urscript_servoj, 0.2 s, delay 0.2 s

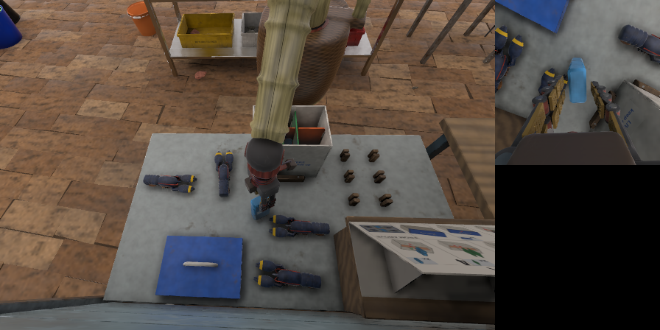R joints -3 43 31 67 0 38 48, 705 40 135, 0 0 -100, -70 -71 0, 48. Torso joints 356. Base. Camera 951 101 821, -44 -18 -88, -32 95 -4
servoj([-0.0587, 0.7444, 0.5441, 1.1766, -0.0050, 0.6716, 0.8433])
rq_move(163)
set_torso([0.356])
set_base([0.000, 0.000, 0.0000])

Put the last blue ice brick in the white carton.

servoj([-0.0588, 0.7484, 0.5483, 1.1763, -0.0043, 0.6599, 0.8425])
